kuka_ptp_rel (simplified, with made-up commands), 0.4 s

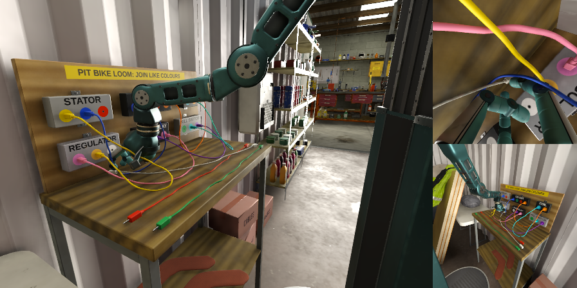R joints -6 28 56 -1 -77 11, 642 38 29, 73 -6 -69, 68 -5 73, 29, tips 0 30 107, 17 10 153, -17 10 152. Torso joints 806. Base. Camera 203 560 267, 25 -93 -27, -97 -25 -2

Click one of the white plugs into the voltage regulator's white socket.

PTP_REL {A1 0.08, A2 4.44, A3 -11.73, A4 0.05, A5 7.13, A6 -0.01}
GRIP(29.3)
